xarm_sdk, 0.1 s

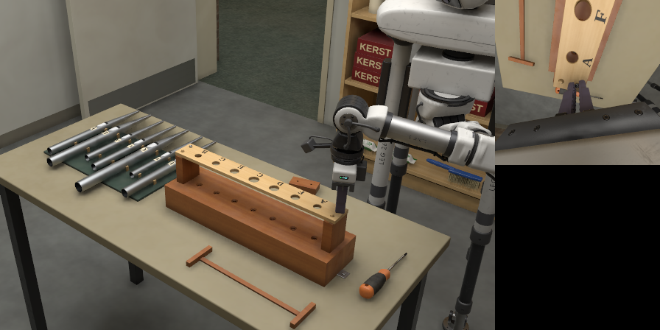R 617 -137 171, 0 0 -100, -96 -27 0, 8. Base. Camera 1710 153 933, -78 -37 -51, -44 90 1
arm.set_servo_cartesian([616.8, -137.4, 171.0, -179.8, 0.0, -74.5])
arm.set_gripper_position(61)
base.move(0.0, 0.0, 0.0)

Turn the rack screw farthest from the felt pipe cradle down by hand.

arm.set_servo_cartesian([615.9, -138.0, 170.0, -179.8, 0.0, -104.5])
arm.set_gripper_position(0)
base.move(-0.1, 0.0, 0.0)
